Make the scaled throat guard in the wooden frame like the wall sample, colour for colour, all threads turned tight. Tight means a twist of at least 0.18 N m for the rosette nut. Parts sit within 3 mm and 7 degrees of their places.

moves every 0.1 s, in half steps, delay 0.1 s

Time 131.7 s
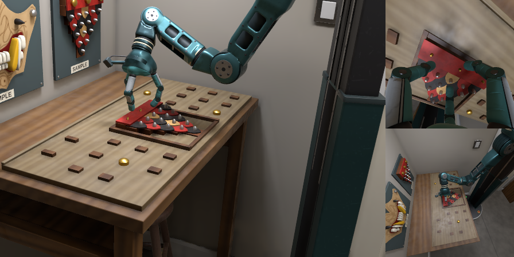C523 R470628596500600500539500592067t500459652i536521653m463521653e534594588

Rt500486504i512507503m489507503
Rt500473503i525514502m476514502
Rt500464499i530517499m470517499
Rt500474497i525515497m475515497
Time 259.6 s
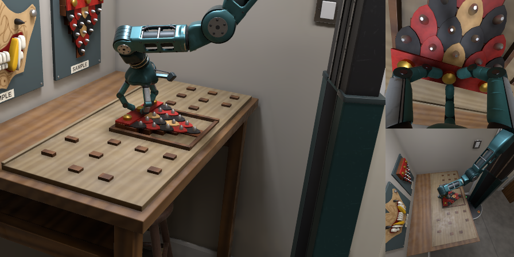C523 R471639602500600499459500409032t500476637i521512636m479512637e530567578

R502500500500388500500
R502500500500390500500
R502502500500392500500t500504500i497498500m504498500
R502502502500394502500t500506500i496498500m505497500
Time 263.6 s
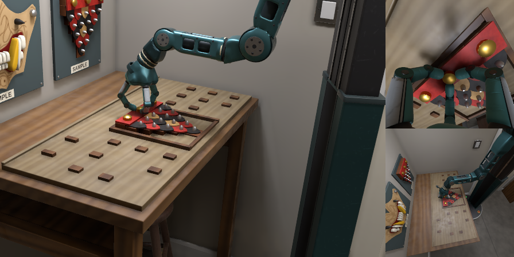C523 R471639602500600499599500485027t500477636i518511636m482510636e551574579

R500500500502484500500t500499500i502501500m497502500
R500500500502450500500t500500501
R500500502500420500500
R498500502500402500500i501500501
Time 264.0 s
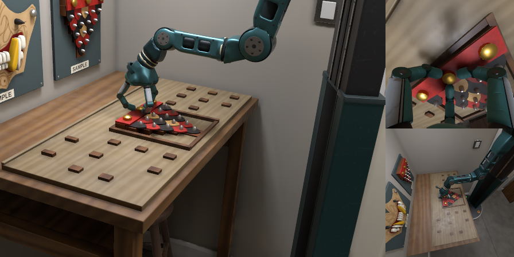C523 R471639602500600500600500510032t500476636i521512636m479512636e550574581

R498500502500392500500
R498498502500390500500
R498500500498388500500
R498500500498388500500
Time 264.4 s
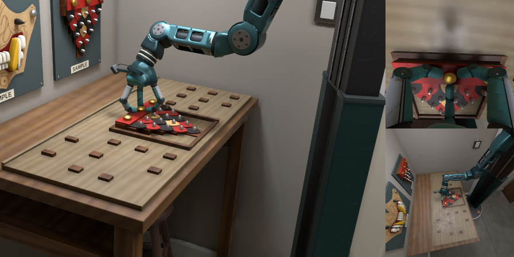C523 R471639602500600501562499578032t500476637i521512637m479512636e539570588

R498498500500390500500
R500500500500390500500
R500500500500390498500
R500498500500390498500
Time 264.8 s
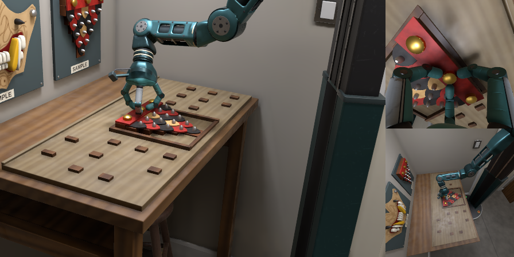C523 R471639602500600500484500599032t500476636i521512637m479512636e524561593

R498498498500388500500
R498500498500390500500
R500500498500390500500
R500498498500388500500
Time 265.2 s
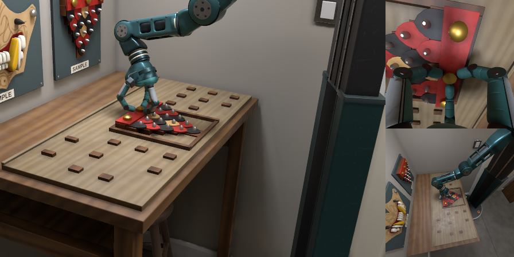C523 R471639602500600500416500555032t500476636i521512637m479512636e512553592

R500500500502388500500
R500500500502390500500
R500500498500390500500
R500500498500390500500
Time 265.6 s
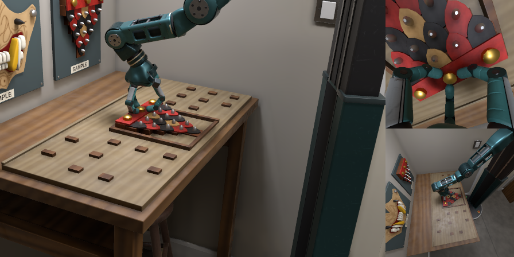C523 R471639602500600500403500475032t500476636i521512637m479512636e515557584

R502500500502390500500
R502500500502388500500
R502500500500390500500
R502500500500390500500
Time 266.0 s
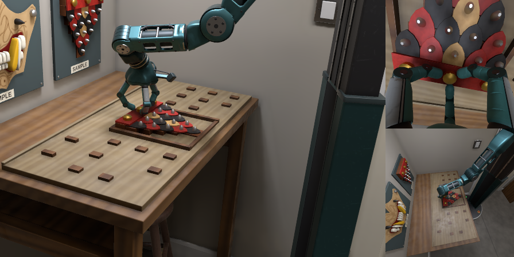C523 R471639602500600500454500411032t500476636i521512637m479512636e528566578

R502500500500390500500
R502502500500388502500
R502502500500390502500t500502500i498499500m501499501
R502500500500394500500t500505500i495497500m504498501
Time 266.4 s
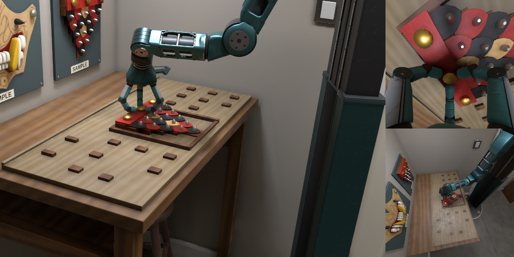C523 R471639602500600500535500406032t500476636i521512637m479512636e544573577

R500500500500398500500t500505500m504498500
R500500502500430502500t500499500i495497500m505497500
R500500502500472502500i500500499m505497500
R500500500500522500500t500500499i498499499m501499499
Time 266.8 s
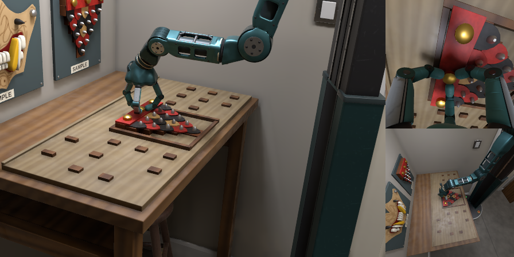C523 R471639602500600500582500443024t500478637i517510637m483510637e550574578

R500502500500566500500t500507497i491495494m508495494
R500502500500594500500t500513493i484491489m514492488
R498500502500606500500t500515491i482490486m517490486
R498500502500610500500
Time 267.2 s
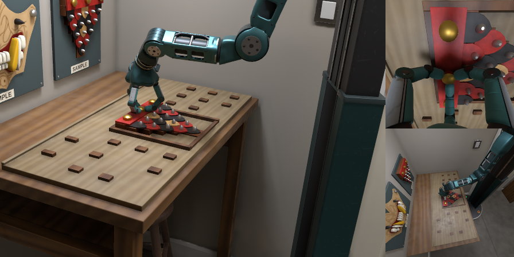C523 R472639602500600499543500410022t500479636i515509636m484509636e542572577

R498500502500610500500
R498500500500612500500i484491487
R498500500500612498500
R498500502500612498500
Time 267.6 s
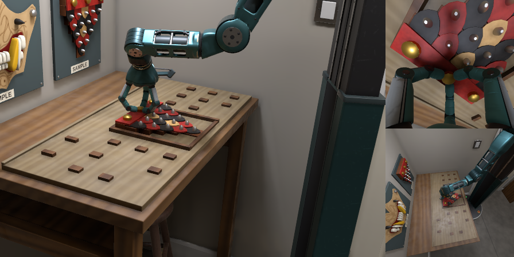C523 R471639602499600500463500407021t500479636i515509636m483510636e527565578

R500500502500612500500
R500500502500612500500
R502500502498612498500
R502498502498612500500
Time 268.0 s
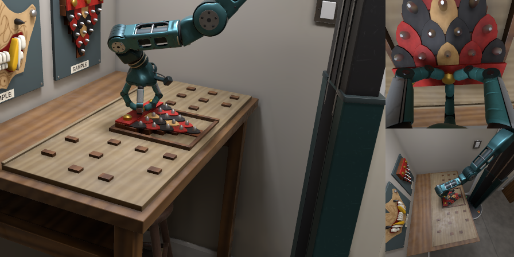C523 R471639602499600501406500465021t500479636i515509636m483510636e514555585

R502498502498612500500
R504498501498612500500
R504500501498612500500
R502500500496612503500
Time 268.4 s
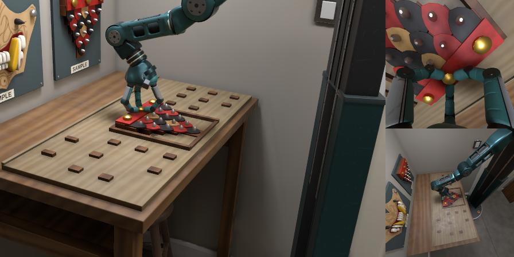C523 R471639602500600502411500545021t500481636i515509636m483510636e513553592

R502500500498614502500
R502500500498614502500
R502500500498614502500i482491486
R502502498498614502500
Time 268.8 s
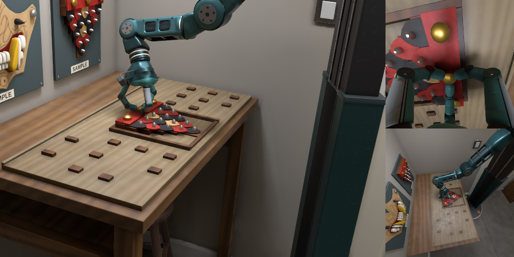C523 R471638603501600501473499596021t500481636i516509636m483510636e525562593

R502502498498614502500i482491485
R502502498498614502500i482491486m517490487
R502504498498614502500i481491485
R502504498500614502500i481491485
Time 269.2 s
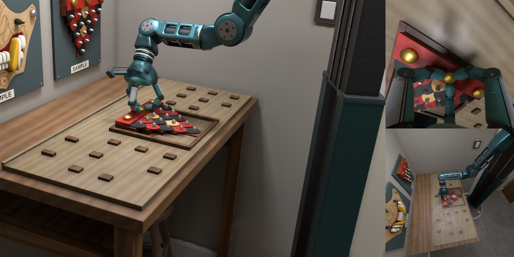C523 R471638603502600500553499585021t500481636i516509636m484509636e540570588

R502504498500614502500i481491485
R502504498501612504500i481491485
R502504498501604504500i481491485
R500504498500592502500i481491486
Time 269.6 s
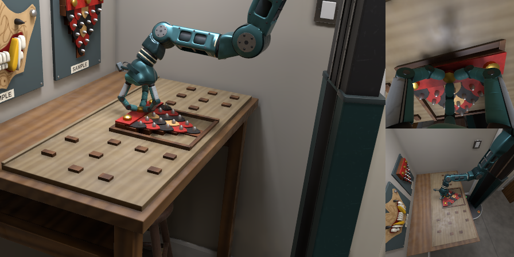C523 R471638602501600500598499519021t500480636i516509636m484509636e550574581

R500506498500556502500i481492486m517491488
R500506498500522502500i481492486
Ri481492486m517491488
Ri481492486m517491488
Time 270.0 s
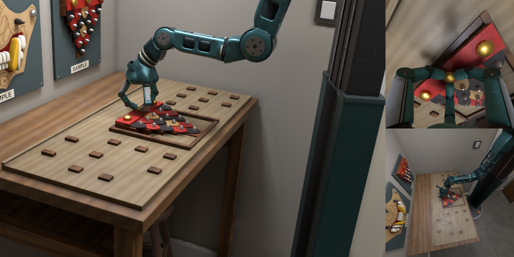C523 R471638602500600500599500486021t500480636i516509636m484509636e551574579

Rt500510494i485494490m513493492
R500504498t500503498i495498497m505497498
R500502498t500499500i501500500m500500501
R500500498t500498500m499501500
Rt500498500i502501500m498501500
R498498500t500497500i503501500m497502500
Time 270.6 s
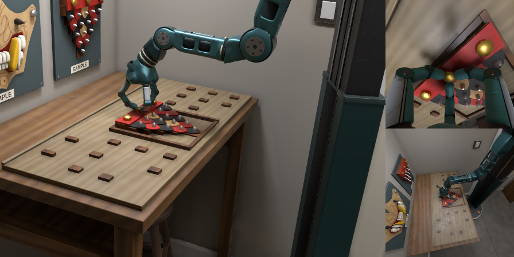C523 R471638602500600499599500485022t500479636i516509636m484509636e551575579

Rt500495500i506504500m494503500
Rt500495500i507504500m494503500
hold
Ri502501501
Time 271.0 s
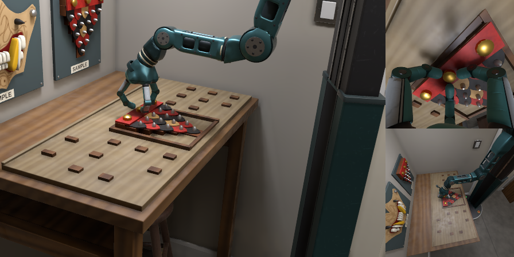C523 R471637602500600499599500485035t500474636i522513636m478513636e551574579

Rt500499501
R500498500t500498501i501501501m498501501
R500490500t500494503i506504503m493504504
R500480500t500490507i510506508m490506509
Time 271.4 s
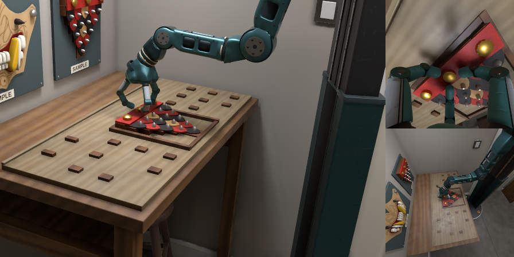C523 R471637602500600500599500485042t500471637i525515637m475514637e551574579

R500468500t500491507i508505507m492505507
R502456500t500498502i503502502m497502502
R502444500500498500500t500495506i504503506m495503506
R502434500500494500500t500492509i508505509m491505509
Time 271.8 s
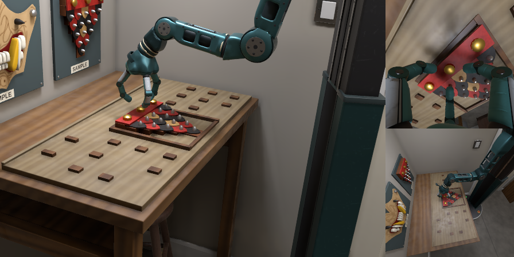C523 R471627602499600500599501486059t500463644i533519644m467519645e552575579

R504420497500486498500t500490508i509505508
R506412497500478498500
R507430497500470500500
R511458496500466500500t500498500
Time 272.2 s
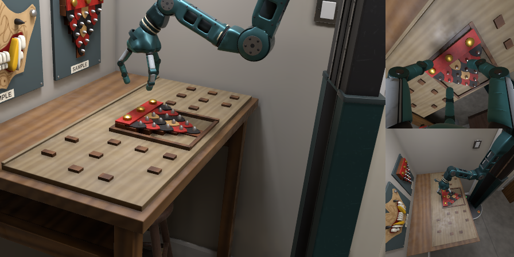C523 R473611602499600500600501502079t500453652i542524652m459524653e549574580

R511480496500466498500
R509494494500466498500
R509500496500470500500
R507502497500474500500
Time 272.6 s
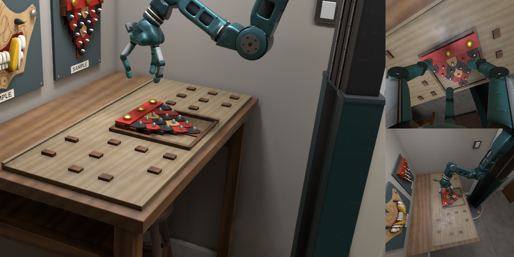C523 R475608601500600500597500526080t500452652i542524652m459524653e549574581

R506500497500482500500
R504500499500488498500
R502500500
hold
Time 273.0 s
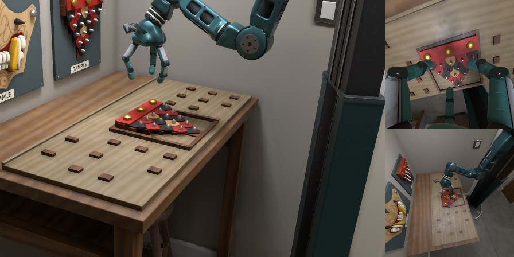C523 R476608600500600500593500536080t500452652i542524652m459524653e549574582

R500500500498500500500
hold
hold
hold
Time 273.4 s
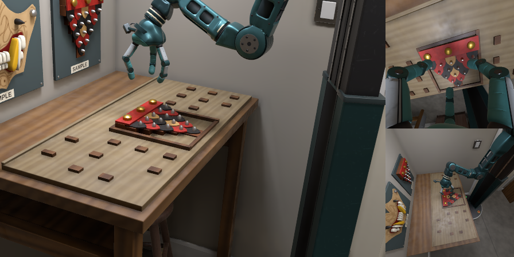C523 R476608600500600499593500536080t500452652i542524652m459524653e549574582

hold
hold
hold
hold
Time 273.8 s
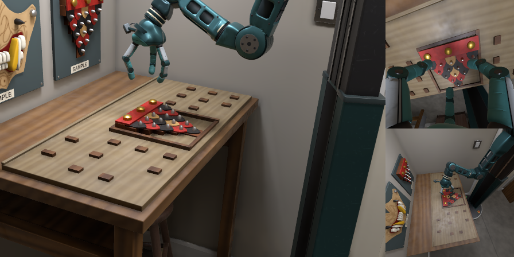C523 R476608600500600499593500536080t500452652i542524652m459524653e549574582

hold
hold
hold
hold
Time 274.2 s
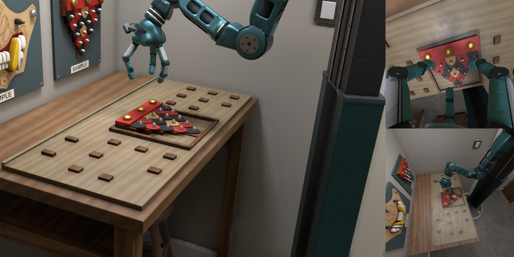C523 R476608600500600499593500536080t500452652i542524652m459524653e549574582

done
